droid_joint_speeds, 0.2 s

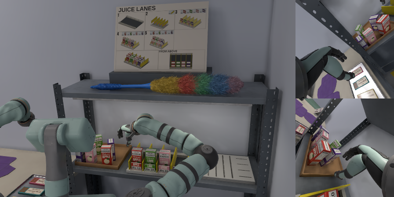R joints 97 80 -56 112 99 -54 37, 593 -142 119, 29 23 -93, 71 60 37, 50, tips 13 8 105, 18 70 105, 3 71 105. L joints 122 85 -60 116 130 -109 89, 492 208 188, 0 0 -100, -99 13 0, 48, tips 12 -9 104, 17 -70 105, 4 -70 105. Torso joints 124. Base. Camera -478 -273 648, 96 1 -29, -1 -100 -4

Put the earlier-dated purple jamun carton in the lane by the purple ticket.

[0.02, -0.25, 0.04, -0.27, 0.34, -0.09, -0.94, 0.38, 0.000, 0.000, 0.000, 0.000, 0.000, 0.000, 0.000, 0.000, 0.000, 0.00, 0.00, 0.00, 0.00, 0.00, 0.00, 0.00, 0.41, 0.000, 0.000, 0.000, 0.000, 0.000, 0.000, 0.000, 0.000, 0.000, 0.000, 0.000, 0.000, 0.00]
